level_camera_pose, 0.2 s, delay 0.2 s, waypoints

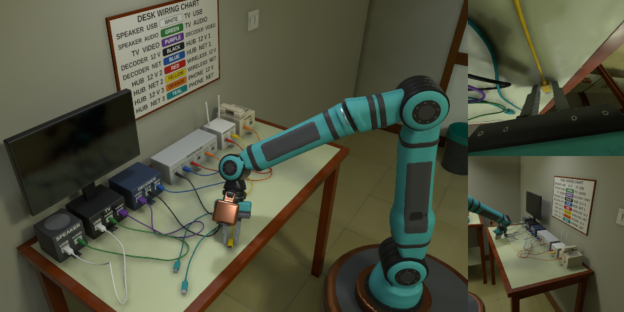R -10 899 924, -6 85 -53, 99 0 -13, 25. Base. Camera 915, 0 54 84, 100 0 0
R497725481494585447599500487025 B500500500

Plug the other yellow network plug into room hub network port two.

R497723482494585447599500487000 B501500500
